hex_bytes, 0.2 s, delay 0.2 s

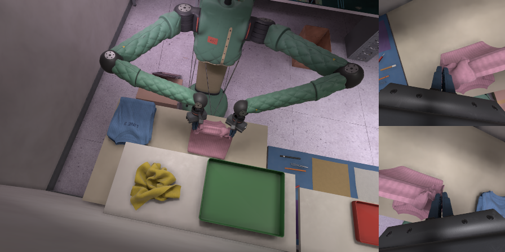R 73 1136 451, -7 92 -37, -92 -21 -33, 5. L 297 1135 409, -7 92 -38, -74 21 64, 4. Camera 1434, 3 93 38, 100 -4 0

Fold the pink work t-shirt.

94790A7E27C683669EFC994C6F87EA83383A96DFF8
